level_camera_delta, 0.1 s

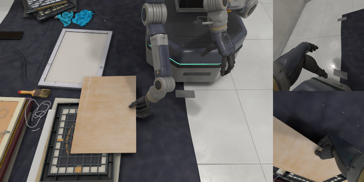R -28 936 600, -90 44 0, 44 90 0, 1, tips 15 39 124, 21 55 125, 4 55 126, -13 56 122, -27 62 109. L 307 685 648, -13 99 2, -58 -9 81, 96, tips 15 12 123, 21 -106 124, 4 -106 125, -13 -107 122, -28 -104 102. Camera 984, -1 80 60, 100 1 0

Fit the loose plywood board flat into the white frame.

R499488500501500501499t502519492i499490496m501494497r501496498l500499500 L500500500500500500500
